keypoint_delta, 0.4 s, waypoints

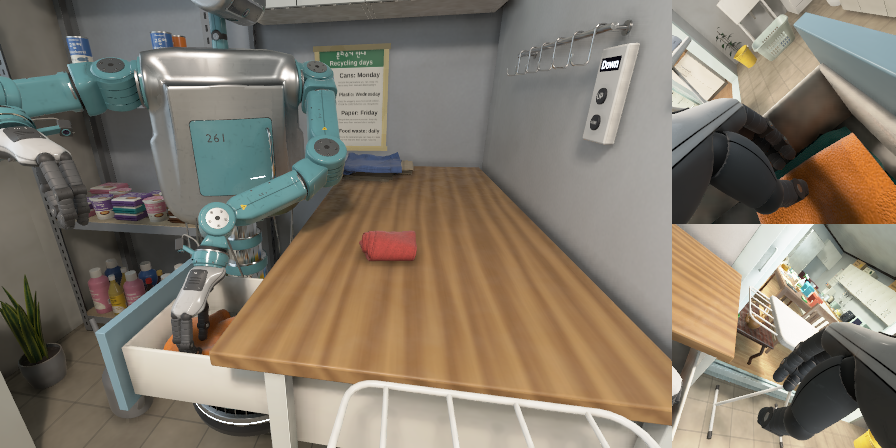R -372 155 449, 22 96 -16, 79 -27 -55, 31, tips 15 24 124, 21 70 125, 4 70 125. L -262 422 514, -1 100 -2, 13 2 99, 24, tips 16 -28 124, 21 -68 125, 4 -66 125. Base. Camera 1163, -1 36 93, 100 2 0

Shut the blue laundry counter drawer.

R500500500503499498496501502t500500500i500500500m500500500 L500499500500500495501500503t500499500i500503500m500501500 B500500500
